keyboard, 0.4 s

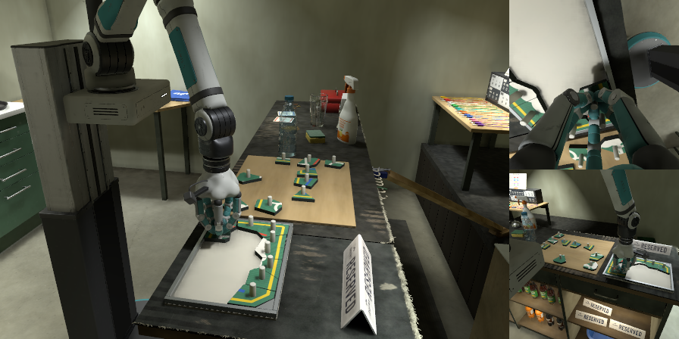R -82 467 787, 0 100 0, -11 0 99, 7, tips 0 -11 147, 11 -4 147, 7 9 147, -7 10 147, -11 -4 147. Base. Camera 505, 0 38 93, 100 0 0

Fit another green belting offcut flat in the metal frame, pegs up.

> d1 f3 z5 thumb -1 -12 5 index 11 -3 4 middle 10 13 7 ring -9 11 6 little -12 -4 5
